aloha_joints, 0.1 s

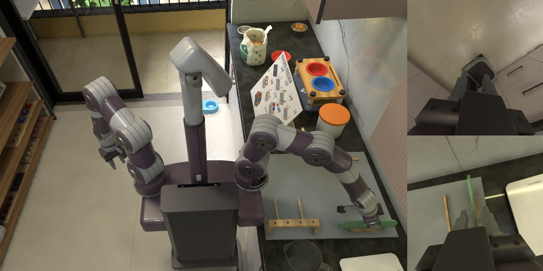R joints 110 10 75 58 42 13 -58, -77 -650 80, -2 -48 -88, -100 3 0, 36. L joints 45 5 39 121 1 15 -6, 241 365 110, 0 0 -100, 64 -77 0, 36. Torso joints 763. Base. Camera -589 -26 1260, 64 1 -77, -4 -100 -4
[0.778, 0.089, 0.673, 2.115, 0.014, 0.263, -0.099, 0.39, 1.927, 0.169, 1.316, 1.012, 0.731, 0.223, -1.007, 0.39, 0.763, 0.000, 0.000, 0.000]

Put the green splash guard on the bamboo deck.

[0.777, 0.088, 0.673, 2.115, 0.013, 0.262, -0.097, 0.39, 1.927, 0.168, 1.316, 1.014, 0.730, 0.223, -1.006, 0.00, 0.763, 0.000, 0.000, 0.000]
